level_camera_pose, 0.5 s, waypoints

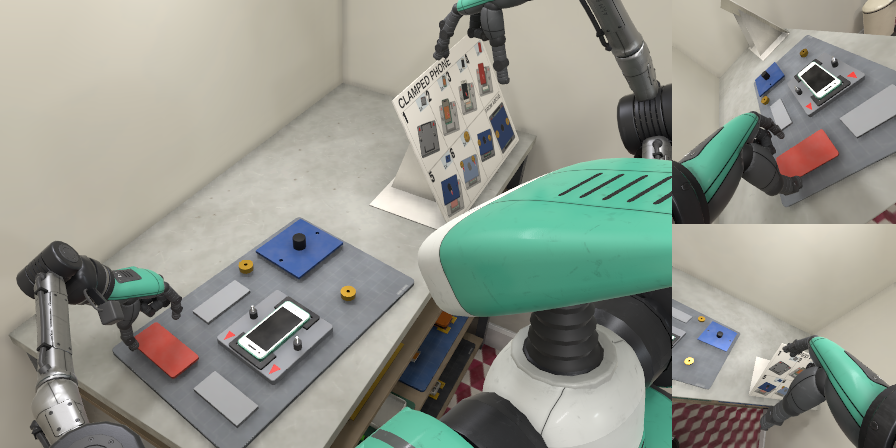R 199 385 839, 0 100 0, -65 0 76, 96, tips 15 -12 123, 23 106 124, 6 106 125, -10 40 66, -21 39 59. L -298 731 625, 1 100 0, -66 0 -75, 44, tips 15 -6 124, 15 -87 126, 6 -44 74, -10 -40 66, -22 -39 59. Base. Camera 795, -1 64 77, 100 1 0
R550596460500600500435500576096t500500500i500500500m500500500r500500500l500500500 L425683406501600500434500425044t500500500i500500500m500500500r500500500l500500500 B500500500

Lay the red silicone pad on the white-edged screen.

L425690406500600500435500424045
